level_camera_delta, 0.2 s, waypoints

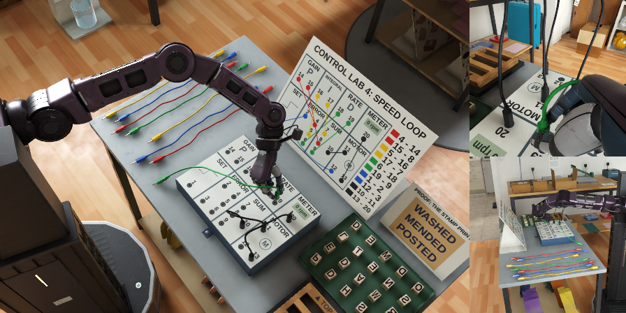R 115 1070 565, 44 80 -39, -67 0 -75, 1, tips 14 31 104, 13 51 106, 6 38 55, -9 36 48, -18 35 44. Base. Camera 1170, 1 85 53, 100 -1 0

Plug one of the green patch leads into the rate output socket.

R500502500500500500499t500506498i501493498m500500500r500500499l500500500
